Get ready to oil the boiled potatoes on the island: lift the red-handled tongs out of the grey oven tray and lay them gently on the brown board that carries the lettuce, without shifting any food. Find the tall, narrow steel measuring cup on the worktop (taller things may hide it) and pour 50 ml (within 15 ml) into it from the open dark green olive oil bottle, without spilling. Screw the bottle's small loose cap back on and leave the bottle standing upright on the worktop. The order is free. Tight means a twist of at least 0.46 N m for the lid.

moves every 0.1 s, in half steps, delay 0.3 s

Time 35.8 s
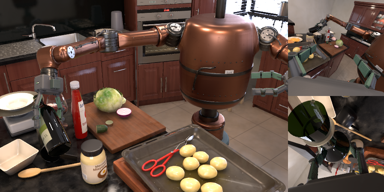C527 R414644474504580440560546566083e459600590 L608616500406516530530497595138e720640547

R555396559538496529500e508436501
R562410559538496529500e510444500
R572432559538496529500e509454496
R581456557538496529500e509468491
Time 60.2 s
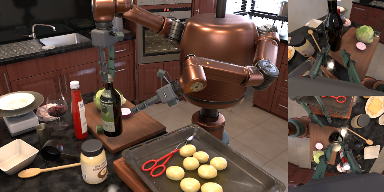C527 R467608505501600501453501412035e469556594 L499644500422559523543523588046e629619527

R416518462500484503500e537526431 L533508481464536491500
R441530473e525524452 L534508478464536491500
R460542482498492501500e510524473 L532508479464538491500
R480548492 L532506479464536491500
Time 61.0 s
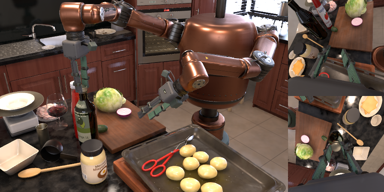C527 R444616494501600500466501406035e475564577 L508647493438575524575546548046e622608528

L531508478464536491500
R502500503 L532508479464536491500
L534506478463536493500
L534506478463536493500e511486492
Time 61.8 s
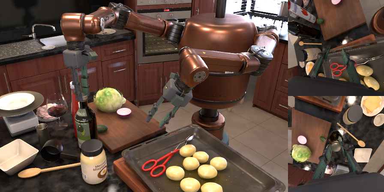C527 R444623494501600500466501406035e473567579 L517650487452587515588548501046e621603529

L532506479465538493500
L532506479465538493500
L531508478464536491500
L531508478464536491500
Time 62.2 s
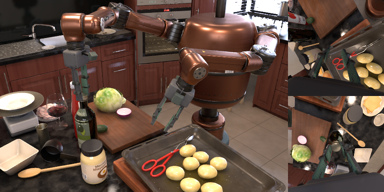C527 R444623494501600500466501406035e473566579 L521651483458591507587542475046e623602527

L531508478464536491500
L531506478465536493500
L529506479465536493500
L531506478465536493500
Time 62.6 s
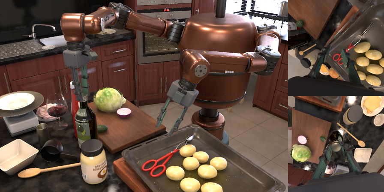C527 R444623494501600500466501406035e473566579 L526652479463593497581531451046e627602526

L530506480464536491500
L530506480465534493500
L527506483468532493500
L524504485475526496500
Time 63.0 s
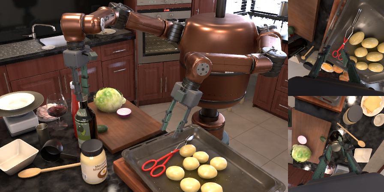C527 R444623494501600500466501406035e473566579 L530654476465593487571517432046e633603524

L515502489483520497500e525498494
L510500493e515496497
L504500499494506499500e505492496
L503498500
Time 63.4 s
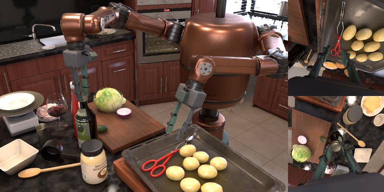C527 R444623494501600500466501406035e473566579 L534655473465591478559503419046e639604522

hold
hold
hold
hold
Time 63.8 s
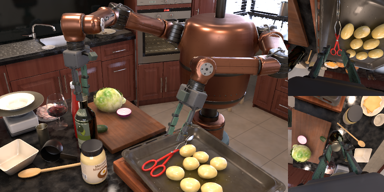C527 R444623494501600500466501406035e473567579 L534655472465590476556500417046e641603521

hold
hold
R502492503
hold
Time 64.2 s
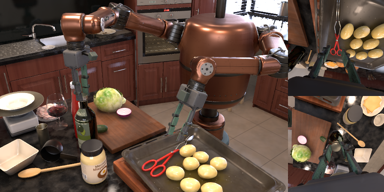C527 R444623494501600500466501406035e473567579 L534655472465590476556500417046e641603521

hold
hold
R504498502
R504502502
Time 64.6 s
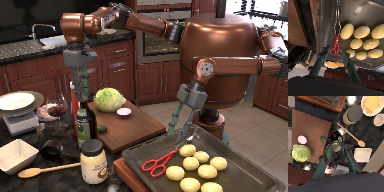C527 R444623494501600500466501406035e473567579 L534655472465590476556500417046e641603521

R504506502
R501506502
R501494502
hold
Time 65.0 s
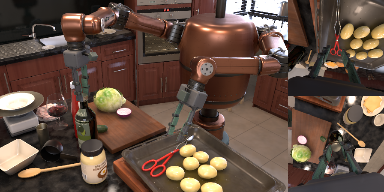C527 R444624495501600500466501406035e472567579 L534655472465590476556500417046e641603521

hold
hold
hold
hold
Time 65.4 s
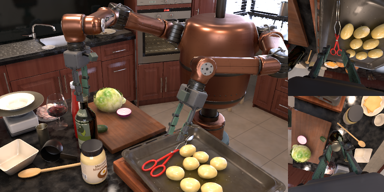C527 R444624495501600500466501406035e472567579 L535655472465590476556500417046e641603521

R501494502501500502525 L500502500
R501498502 L495520496
L487542492
R501504502500500500500 L481562487
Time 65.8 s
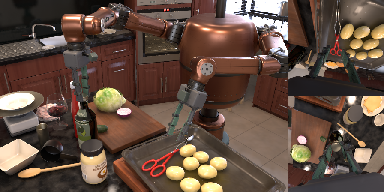C527 R444624495501600500466501406035e472567579 L535655472465590476556500417046e641603521

R500500500 L477570485502498499500
R501478502 L475566483
R502454503 L477560485
R506426515 L479550485
